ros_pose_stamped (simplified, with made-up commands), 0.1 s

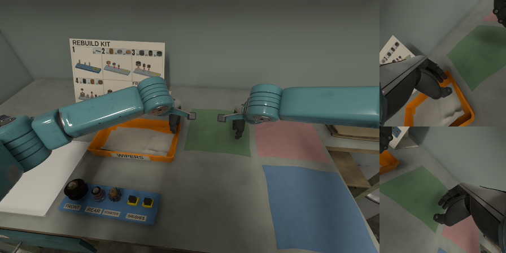R 590 -98 108, 0 0 -100, 100 0 0, 25, tips 15 27 124, 21 67 125, 4 67 125. L 590 112 108, 1 0 -100, -100 -1 -1, 25, tips 15 -27 124, 21 -67 125, 4 -67 126. Base. Head 7 45. Camera 159 8 540, 71 9 -70, 12 -99 0
right_pose: {position: {x: 0.5896, y: -0.0975, z: 0.1080}, orientation: {x: -0.709, y: -0.706, z: -0.001, w: 0.001}}
right_gripper: {position: 0.0254}
right_thumb: {thumb_x: 0.0151, thumb_y: 0.0266, thumb_z: 0.1242}
right_index: {index_x: 0.0215, index_y: 0.0670, index_z: 0.1252}
right_middle: {middle_x: 0.0042, middle_y: 0.0671, middle_z: 0.1250}
left_pose: {position: {x: 0.5905, y: 0.1125, z: 0.1079}, orientation: {x: -0.709, y: 0.705, z: -0.002, w: 0.001}}
left_gripper: {position: 0.0252}
left_thumb: {thumb_x: 0.0152, thumb_y: -0.0268, thumb_z: 0.1244}
left_index: {index_x: 0.0211, index_y: -0.0667, index_z: 0.1254}
left_middle: {middle_x: 0.0040, middle_y: -0.0672, middle_z: 0.1257}
base: {forward: 0.0000, left: 0.0000, turn_left: 0.000}
head: {pan: 0.121, tilt: 0.779}

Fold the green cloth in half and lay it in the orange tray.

right_pose: {position: {x: 0.5898, y: -0.0965, z: 0.1080}, orientation: {x: -0.709, y: -0.706, z: 0.000, w: 0.000}}
right_thumb: {thumb_x: 0.0153, thumb_y: 0.0269, thumb_z: 0.1240}
right_index: {index_x: 0.0215, index_y: 0.0669, index_z: 0.1246}
right_middle: {middle_x: 0.0042, middle_y: 0.0672, middle_z: 0.1251}
left_pose: {position: {x: 0.5906, y: 0.1135, z: 0.1077}, orientation: {x: -0.709, y: 0.705, z: -0.003, w: 0.001}}
left_gripper: {position: 0.0259}
left_thumb: {thumb_x: 0.0150, thumb_y: -0.0266, thumb_z: 0.1249}
left_middle: {middle_x: 0.0041, middle_y: -0.0673, middle_z: 0.1257}
base: {forward: 0.0008, left: -0.0315, turn_left: -0.001}
head: {pan: 0.123, tilt: 0.779}
